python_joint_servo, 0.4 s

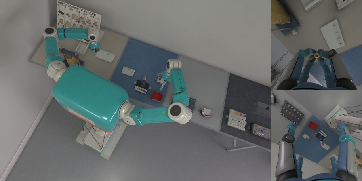R joints -16 134 31 112 -47 82 122, 338 -363 1281, 0 0 -100, 0 100 0, 126, tips 0 -73 123, 72 0 123, 0 72 123, -72 0 123. L joints 59 61 -61 108 -99 88 82, 430 277 1030, -1 0 -100, 91 41 -1, 10, tips 0 12 123, 12 0 122, 0 -12 123, -12 0 123. Torso joints 582. Base. Camera -293 -350 2419, 38 10 -92, 47 -88 10
right.servo_j([-0.278, 2.345, 0.533, 1.952, -0.816, 1.428, 2.133])
right.gripper.move(0.126)
right.move_thumb(0.000, -0.073, 0.123)
right.move_index(0.072, 0.000, 0.123)
right.move_middle(0.000, 0.072, 0.123)
right.move_ring(-0.072, 0.000, 0.123)
left.servo_j([1.033, 1.073, -1.070, 1.891, -1.730, 1.537, 1.423])
left.gripper.move(0.010)
left.move_thumb(0.000, 0.012, 0.123)
left.move_index(0.012, 0.000, 0.122)
left.move_middle(0.000, -0.012, 0.123)
left.move_ring(-0.012, 0.000, 0.123)
torso.move(0.582)
base.move(0.000, 0.000, 0.000)

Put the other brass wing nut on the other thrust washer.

right.servo_j([-0.277, 2.344, 0.533, 1.953, -0.817, 1.428, 2.135])
left.servo_j([0.941, 1.291, -0.951, 2.094, -1.639, 1.546, 2.215])
left.gripper.move(0.000)
left.move_thumb(0.000, 0.000, 0.117)
left.move_index(-0.003, 0.000, 0.114)
left.move_middle(0.000, 0.007, 0.113)
left.move_ring(0.004, 0.000, 0.113)
